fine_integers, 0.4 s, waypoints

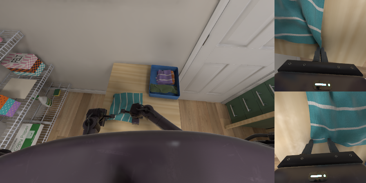R 338 -6 774, 3 -1 -100, 99 -14 3, 49. L 346 225 779, 13 -2 -99, -98 14 -14, 2. Base. Camera 119 -2 1589, 49 -2 -87, -4 -100 0
33810,-575,77437,23537,20426,235,4950,34559,22491,77858,-19979,23045,-1595,249,0,0,0

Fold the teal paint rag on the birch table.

33770,-617,77291,23518,20412,264,4992,34077,22534,77883,-19249,22212,-3215,0,-17,10,3
